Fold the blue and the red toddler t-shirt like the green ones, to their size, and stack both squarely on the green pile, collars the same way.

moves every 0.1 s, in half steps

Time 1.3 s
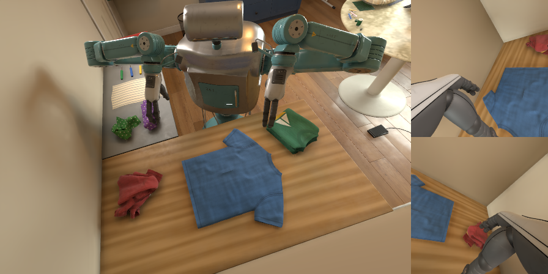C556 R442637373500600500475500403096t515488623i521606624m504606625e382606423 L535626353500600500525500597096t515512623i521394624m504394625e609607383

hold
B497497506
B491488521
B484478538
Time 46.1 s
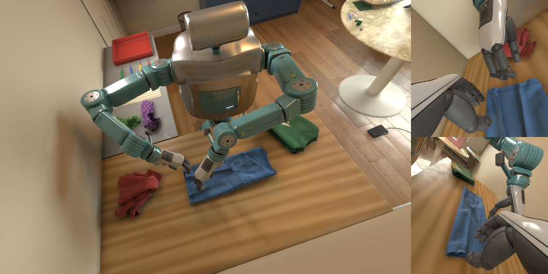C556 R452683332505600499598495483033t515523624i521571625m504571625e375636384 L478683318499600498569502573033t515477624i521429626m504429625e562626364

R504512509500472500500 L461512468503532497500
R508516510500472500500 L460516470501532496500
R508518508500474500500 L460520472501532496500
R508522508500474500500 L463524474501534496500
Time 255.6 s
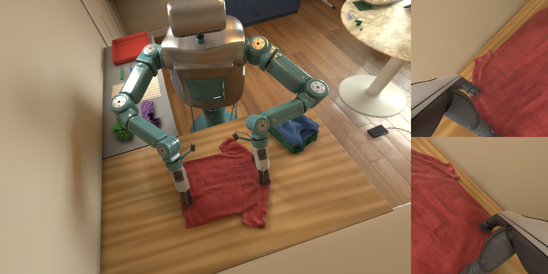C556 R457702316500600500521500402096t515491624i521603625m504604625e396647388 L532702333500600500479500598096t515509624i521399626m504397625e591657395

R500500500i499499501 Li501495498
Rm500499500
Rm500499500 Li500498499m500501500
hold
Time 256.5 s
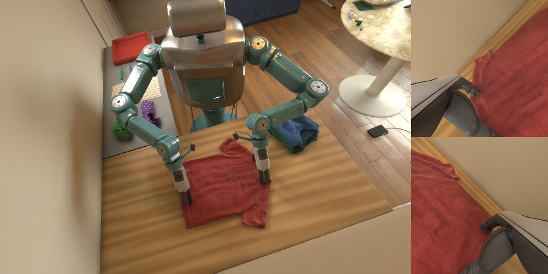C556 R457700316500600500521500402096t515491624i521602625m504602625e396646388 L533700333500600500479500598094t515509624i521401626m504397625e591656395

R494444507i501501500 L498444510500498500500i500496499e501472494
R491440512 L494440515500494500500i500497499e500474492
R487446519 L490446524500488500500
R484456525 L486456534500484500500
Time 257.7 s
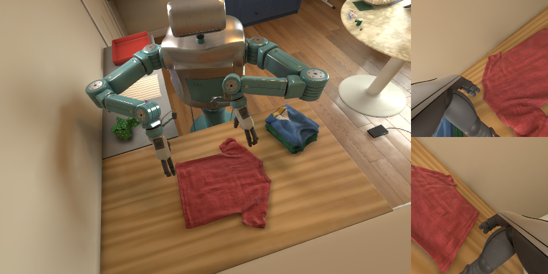C556 R442677339500600499521499402096t515491624i522603625m504602625e373636401 L518677367500600499449501586096t515509624i521398625m504398625e578631384

R486502521 L486502532e475470492
L495502511
hold
hold
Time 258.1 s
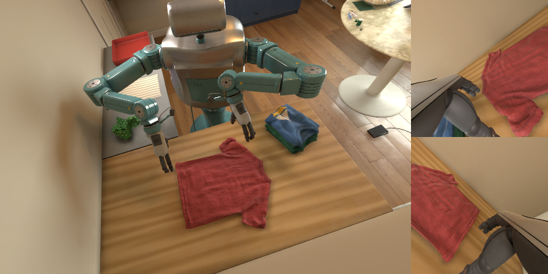C556 R440677342500600500521500402096t515491624i522603625m504602625e371636403 L517677371500600500447500585096t515509624i521398625m504398625e575628383

hold
hold
R506504501t500508501i500496500m500494500 L494504501t500492500i500506500m500506500
R510510502t500514501i500490500m500488500 L486510505t500487500i500512500m500512500e481492493
R513520505t500513500i500489499m500488500 L480518507t500487500i500512500m500512500e473480491
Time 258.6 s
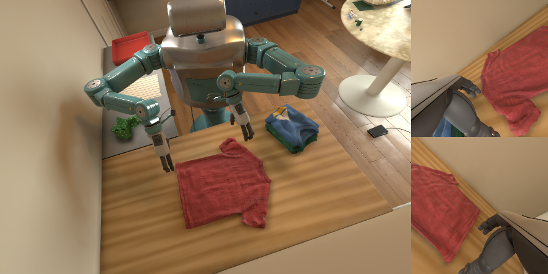C556 R441678342500600500521500402083t515498625i521597626m504596625e371636402 L515678371499600500447500585082t515501624i521405626m504404625e573627382

R515524506t500510499i500490499m500488500 L478522507t500487500i500511500m500512500e471478491
R515524506t500511500i500488500m500488500 L478526507t500487500i500512500m500512500e465482491
R516526504t500514500i500486500m500488500 L480526507t500487500i500511500m500512500e467484492
R513528505t500512500i500487500m500489500 L480526507t500490500i500511500m500511500e471478493
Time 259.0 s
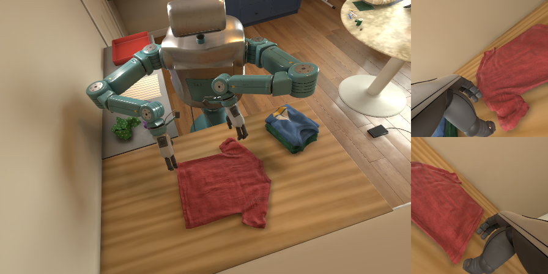C556 R444683343500600500521500402057t515511624i521584625m504582625e373638401 L511683373500600500447500585054t515487624i521418626m504418625e567623380

R511528505t500504500i500498500m500499500 L482526506500500500500t500492499i500505499m500503499e467482494
R509526504t501516497i499491499m500495499 L486528507t500502500i500502500m500501500e470482495
R510528502t500501500i500497500m500497500 L488528505t500502500i500501500e474484496
R508530502t500508498i500493499m500495499 L491530504t501488498i500510498m500506499e472486497
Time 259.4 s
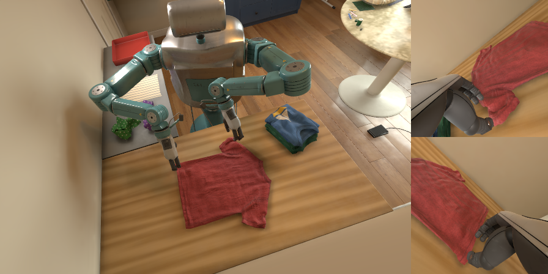C556 R447689344500600500521500402032t516526623i521572625m504574625e374641400 L507690374500600500447500585042t515482624i521425625m504424625e560619379

R506530501t499495501i500501500m500499500 L491530502t500499500i500502500m500502500e479496495
R504532501i500502501 L493530502t500494500i500504500m500502500
R504532501m500501501 L495532503t499504501i500496501
R502532500 L496532501
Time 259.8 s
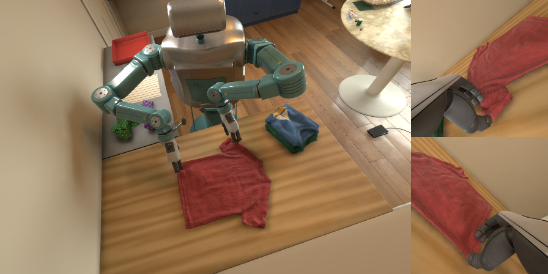C556 R448696344500600500521500402036t515522624i521573626m504573625e375645399 L506696375500600500447500585032t515476624i521430625m504427625e556621378

R501534502t500499500 L496532501
R500528500 L498526501
R500520500 L500520502t500501500
L500510500
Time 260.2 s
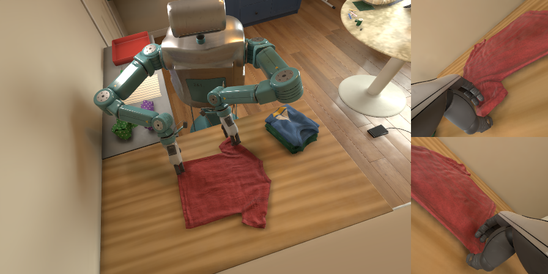C556 R448701345500600500521500402036t515521624i521573626m504573625e375648400 L505702375500600500447500585036t515479624i521427625m504427625e555625377

hold
hold
R500506498t500504500i500494500m500495500 Lt500496500i500504500m500504500
R501506496e505494497 L500504498
R501506496t500504500i500494500m500495500 L501504496t500496500i500504500
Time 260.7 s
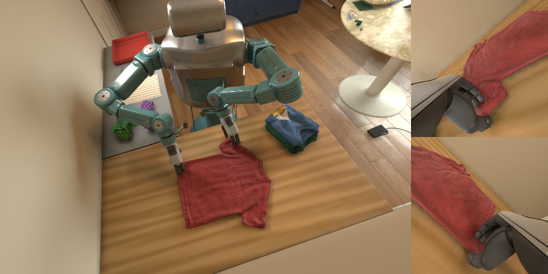C556 R448701344500600499521499402032t515523624i521570626m504570625e376648399 L505702375500600499447501585033t515477624i521429625m504429625e555625377

R500506498t500504500i500494500m500495500 L502504499t500496500i500504500m500504500
R501506496i500494500m500495500 L502504499i500504500
R501506496t500503500i500493499m500495500 Lt500497500i500504500m500504500
R501506496t500504500i500493499m500495500 L500504498t500497500i500504500m500504500
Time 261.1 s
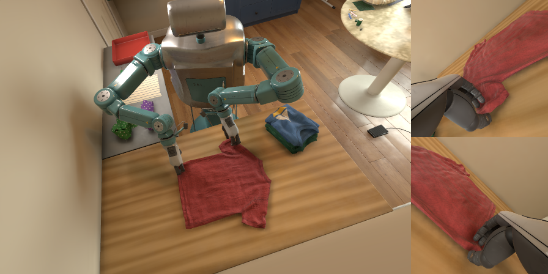C556 R448701343500600499521499402021t515527624i521563626m504563625e376647399 L506702374500600499447501585024t515473624i521433625m504434625e555625377

Rt500504500i500494500m500495500 L500504498t500497500i500504500
R501504496t500504500i500496500m500495500 L502504499t500496500i500504500m500504500
R499506496t500504500i500495500m500495500 L502504499i500504500m500504501
R501506496t500504500i500495500m500495500 L502504499t500496500i500504500
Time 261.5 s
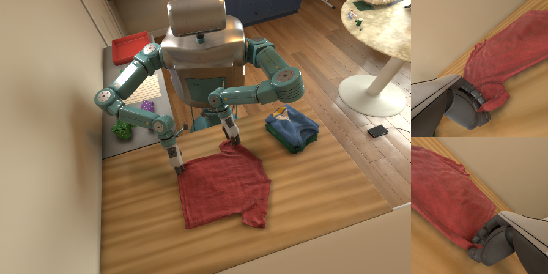C556 R449701342500600499521499402010t515532624i521556625m504557625e377647399 L506702374500600499447501585015t515469624i521437625m504439625e556625377

R501506496t500504500i500495500m500495500 Lt500496500i500504500m500504500
R501506496t500504500i500495500m500495500 L500504498t500496500i500505500m500505500
Rt500505500i500495499m500495500 L500504498t500496500i500505500m500505500
R500506500t500505500i500495499m500495500 Lt500496500i500505500m500504500
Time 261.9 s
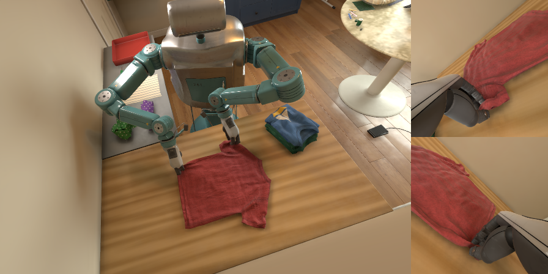C556 R449701341500600499521499402001t515535625i521551626m504552625e377647398 L506702373500600499447500585006t516464624i521443625m504444625e556625377

R498506500t500507500m500495500 Lt500496500i500505500m500505500
Rt501511497i499494498m500497499 L502504500t500496500i500506500m500505500
Rt502527489i498483492m501492495 Lt500495500i500506499m500505500
Rt505540479i496474486m501486492 Lt500493500i500508499m500505500
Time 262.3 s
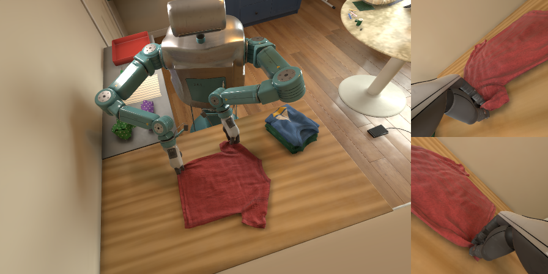C556 R449701341500600499522499402000t515536625i521550626m504549625e377647398 L506701373500600499447500585001t515464625i521446626m504449626e557624377

Rt505543477i496471484m501485492 Lt501489496i500508497m500503498
Lt502473488i498519492m501509495
Lt505459479i497527486m501514492
Rt505543476 Lt506455476i496527485m501514492
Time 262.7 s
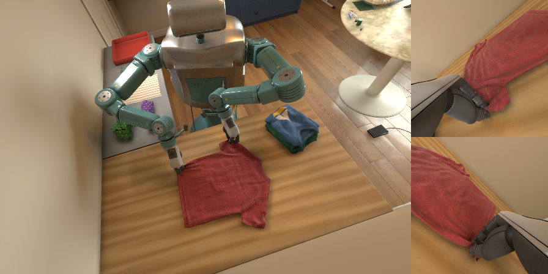C556 R449701341500600500521500402000t516536625i522550625m504546625e377647398 L506702373500600500447500585000t515464626i522450625m505451625e557624377

L500504500
R500504500 L500502500
R500500500502500500500 L502492499
R500494500504500501500 L503478497500502500500
